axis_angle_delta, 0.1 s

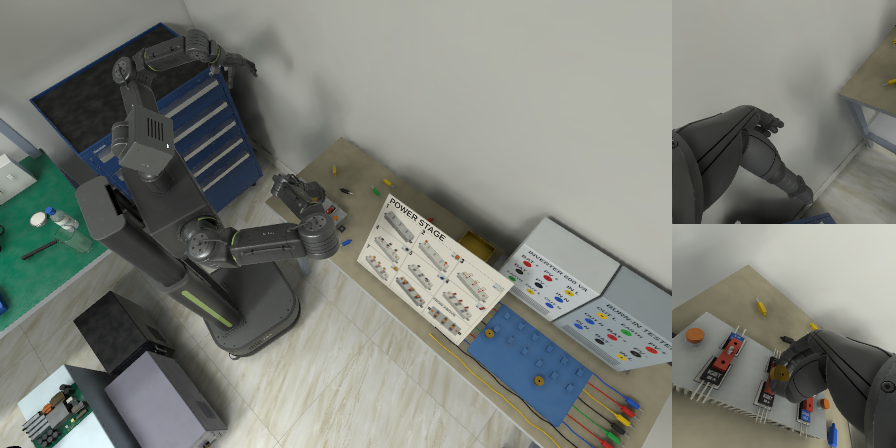R 443 -95 70, -1 0 -100, 100 3 -1, 18, tips 14 26 104, 18 56 105, 3 56 105, -11 52 103, -23 53 92. L 448 330 313, 0 0 -100, -100 0 0, 81, tips 13 10 103, 18 -89 104, 3 -90 105, -11 -90 102, -24 -88 86. Base. Camera 174 -779 1211, 21 42 -88, 83 -56 -7

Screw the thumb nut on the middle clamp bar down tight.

right position: 0.2 0.2 0.1; rotation: 0.00 -0.01 -1.00 25.1; gripper: 0.3; thumb: 0.3 1.6 -0.6; index: -0.1 -1.0 -0.3; middle: 0.1 -0.5 -0.2; ring: 0.0 0.0 0.0; little: 0.0 0.0 0.0
left position: 0.0 0.1 0.0; rotation: -0.98 0.06 -0.18 0.1
base: 0.0 0.0 0.0
